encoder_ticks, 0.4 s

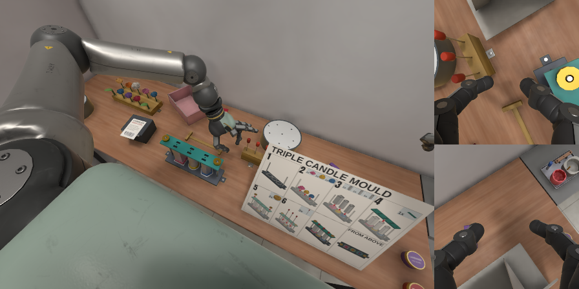R joints 124 51 -123 113 -78 -20 -94, 601 -377 1133, 48 -33 -81, -49 -87 6, 52, tips 0 -36 145, 23 103 129, 0 34 146, -23 103 129. L joints 90 57 -105 115 -54 6 115, 470 164 971, 3 -43 -90, -84 48 -25, 30, tips 0 25 145, 23 -103 129, 0 -23 146, -23 -102 129. Torso joints 818. Base. Head 29 56. Camera 117 34 1533, 49 27 -83, 48 -88 0
3456,2630,644,3329,1166,1825,978,52,0,-36,145,23,103,129,0,34,146,-23,103,129,3073,2696,849,3360,1436,2115,3360,30,0,25,145,23,-103,129,0,-23,146,-23,-102,129,818,0,0,2048,2374,2687

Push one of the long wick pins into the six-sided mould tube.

3456,2629,644,3329,1166,1825,978,53,0,-36,145,23,102,129,0,34,146,-23,102,129,3014,2735,884,3350,1526,2102,3478,30,0,25,145,23,-103,129,0,-23,146,-23,-103,130,818,0,0,2048,2374,2687
